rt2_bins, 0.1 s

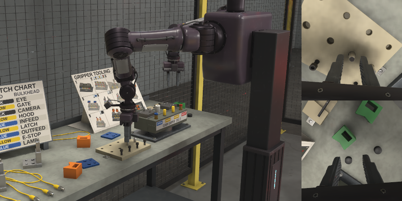R 551 -291 161, 0 0 -100, -70 -71 0, 38. L 396 260 37, 0 0 -100, 51 -86 0, 29. Base. Camera -737 1559 657, 59 -76 -25, -79 -62 1

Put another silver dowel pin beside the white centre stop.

0 128 128 128 128 128 128 166 128 128 124 128 128 128 189 128 128 128
